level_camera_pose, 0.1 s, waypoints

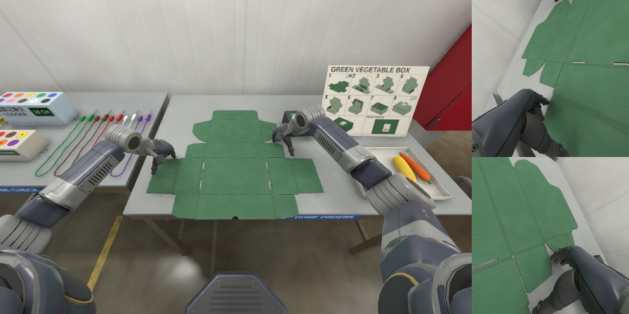R 207 566 535, 21 98 -4, -50 14 86, 96, tips 15 -10 124, 21 102 125, 4 103 125, -12 104 122, -28 103 103. L -288 567 441, -22 98 -3, -50 -14 -86, 66, tips 15 10 124, 15 -100 125, 6 -44 75, -10 -40 66, -21 -38 60. Base. Head 0 50. Camera 589, 0 77 64, 100 0 0
R552642384521598496450514586096t500500500i500500500m500500500r500500500l500500500 L428642360478598497450486414066t500500500i500500500m500500500r500500500l500500500 B500500500 E500500

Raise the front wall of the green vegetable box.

R548633382519598498444513582087t500506501i500497500m500498500r500496500l500499501 L433633357478598497450486414052t500484497i500497499r500500501l501500501 E499495
